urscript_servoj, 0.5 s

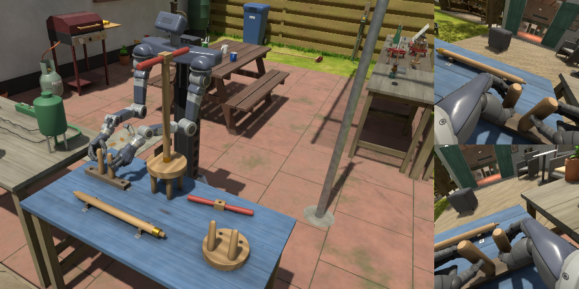R joints -13 23 1 76 0 -40 63, 654 -47 846, 42 64 -64, 84 -55 0, 26, tips 15 25 124, 23 65 125, 6 66 125, -10 40 60, -21 40 54. L joints -12 24 -4 75 -5 -40 71, 654 35 844, 44 -63 -64, -82 -57 0, 26, tips 15 -25 124, 24 -66 125, 6 -65 125, -9 -40 60, -20 -39 54. Torso joints 564. Base. Camera 1666 1138 1827, -77 -38 -51, -48 88 7
servoj([-0.2255, 0.4074, 0.0140, 1.3220, -0.0028, -0.6920, 1.0978]) # right
rq_move(187) # right
set_thumb([0.015, 0.025, 0.124]) # right
set_index([0.023, 0.065, 0.125]) # right
set_middle([0.006, 0.066, 0.125]) # right
set_ring([-0.010, 0.040, 0.060]) # right
set_little([-0.021, 0.040, 0.054]) # right
servoj([-0.2071, 0.4136, -0.0736, 1.3123, -0.0925, -0.6948, 1.2396]) # left
rq_move(187) # left
set_thumb([0.015, -0.025, 0.124]) # left
set_index([0.024, -0.066, 0.125]) # left
set_middle([0.006, -0.065, 0.125]) # left
set_ring([-0.009, -0.040, 0.060]) # left
set_little([-0.020, -0.039, 0.054]) # left
set_torso([0.564])
set_base([0.000, 0.000, 0.0000])

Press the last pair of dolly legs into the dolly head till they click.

servoj([-0.2326, 0.3863, 0.0188, 1.4856, -0.0293, -0.8186, 1.1134]) # right
rq_move(226) # right
set_thumb([0.016, 0.039, 0.120]) # right
set_index([0.023, 0.058, 0.123]) # right
set_middle([0.006, 0.059, 0.123]) # right
set_ring([-0.010, 0.041, 0.057]) # right
set_little([-0.021, 0.041, 0.051]) # right
servoj([-0.1940, 0.3968, -0.0687, 1.4775, -0.0581, -0.8261, 1.2038]) # left
rq_move(226) # left
set_thumb([0.016, -0.039, 0.120]) # left
set_index([0.023, -0.061, 0.124]) # left
set_middle([0.006, -0.058, 0.123]) # left
set_ring([-0.010, -0.040, 0.058]) # left
set_little([-0.021, -0.040, 0.051]) # left
